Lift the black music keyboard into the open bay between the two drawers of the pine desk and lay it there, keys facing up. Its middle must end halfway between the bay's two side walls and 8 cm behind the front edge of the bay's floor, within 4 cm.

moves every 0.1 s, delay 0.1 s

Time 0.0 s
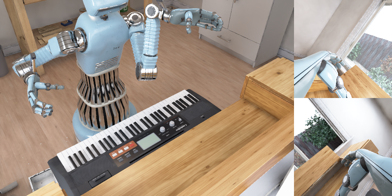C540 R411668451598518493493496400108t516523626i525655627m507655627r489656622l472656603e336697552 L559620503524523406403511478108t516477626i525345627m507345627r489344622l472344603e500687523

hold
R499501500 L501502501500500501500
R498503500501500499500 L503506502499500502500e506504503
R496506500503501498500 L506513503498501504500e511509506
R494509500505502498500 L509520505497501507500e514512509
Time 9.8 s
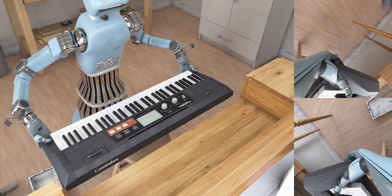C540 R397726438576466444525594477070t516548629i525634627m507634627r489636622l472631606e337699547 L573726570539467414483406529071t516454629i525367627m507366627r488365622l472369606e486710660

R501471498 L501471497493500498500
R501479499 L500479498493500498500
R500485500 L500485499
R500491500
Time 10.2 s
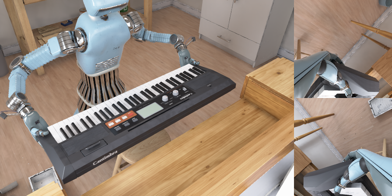C540 R398716438576465444525594476070t516548629i525634627m507634627r489636622l472631606e335695546 L574716569538465414483406530071t516454629i525367627m507366627r488365622l472369606e489708662

hold
R501495500497500495500
hold
L500495499
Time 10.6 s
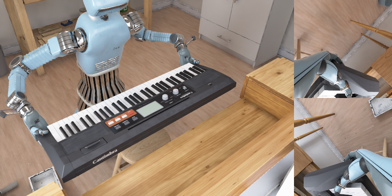C540 R398715438575465444525594476070t516548629i525634627m507634627r489636622l472631606e335695546 L574715569538465414482406530071t516454629i525367627m507366627r488365622l472369606e489708662

R502496498 L502495497
R504496494 L504495493
R508495489 L508495488495500499500
R512495485498500496500 L511495484
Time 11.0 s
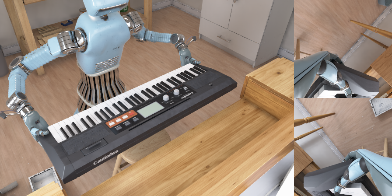C540 R399715436575465444526594476070t516548629i525634627m507634627r489636622l472631606e335696545 L575715567538465414482406530071t515454629i525367627m507366627r488365622l472369606e490709661

R515494479499500497500 L514495479496500499500
R518493475 L517494475496500499500
R520493473499500496500 L520493472496500500500t501495501i499514501m500508501r500504501
R521492472499500496500 L520492471
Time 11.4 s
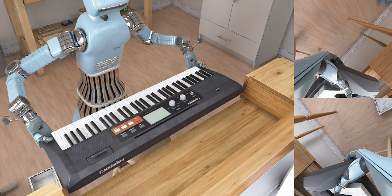C540 R407715425576467444524594478070t516548629i525634627m507634627r489636622l472631606e336694529 L584715556539468414484405528070t516453629i525366627m507366627r488365622l472369606e506712654

R522491470499500497500 L521492470496500499500
R522490470499500497500 L521492470496500500500
R522491470499501496500 L521492470496500500500
R522492470499501496500 L521492470496500499500e522509469
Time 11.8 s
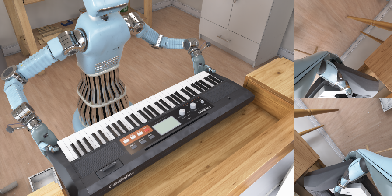C540 R416714413577471443522596480070t516548629i525634626m507635626r489636622l472631606e338692516 L592714545539470413486405526069t516452630i525366627m507366627r488364622l472369606e517713646

R523493469 L522493469496500499500e516515462
R522493470498500496500 L521495469496500499500e514514461
R521494472 L519496471496500499500e513508467
R519495475 L518496475e512504473
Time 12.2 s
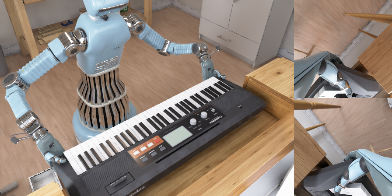C540 R426714400577473443521596482070t516548629i525634626m507635626r489636622l472631606e346690501 L602714531540472412487404524069t516452630i525366627m507366627r488364622l472369606e528716631

R517495478498501495500 L515496478495500499500
R514495482498501496500 L512496482
R510496487498500496500 L508497488496500499500
R507497492 L505498492496500499500
